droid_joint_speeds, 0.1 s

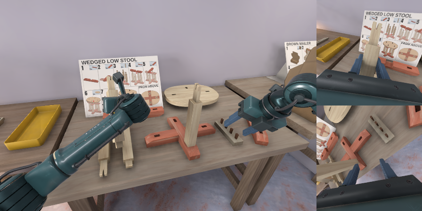R joints 24 81 -13 120 -98 73 -118, 446 -358 149, 49 18 -85, -39 -83 -39, 60. L joints 62 1 -60 82 -15 -96 -124, 639 37 189, 87 34 -34, 29 -94 -20, 36. Torso joints 257. Base. Camera 117 -19 469, 84 -19 -51, -22 -98 0

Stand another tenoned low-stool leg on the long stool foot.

[0.01, -0.01, 0.00, 0.00, 0.00, 0.01, 0.00, 0.46, -0.01, -0.24, -0.55, -0.03, -0.86, 0.39, 0.72, 1.00, 0.000, 0.000, 0.000, 0.00]
